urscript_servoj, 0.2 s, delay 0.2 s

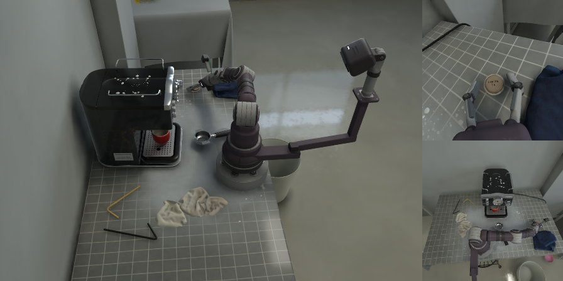R joints 10 86 35 54 -5 9 125, 451 132 23, 59 49 -64, 64 -77 0, 56. Camera -843 165 1001, 70 -5 -71, -8 -100 0
servoj([0.1745, 1.5023, 0.6152, 0.9398, -0.0897, 0.1657, 2.1786])
rq_move(100)

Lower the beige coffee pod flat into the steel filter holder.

rq_move(176)
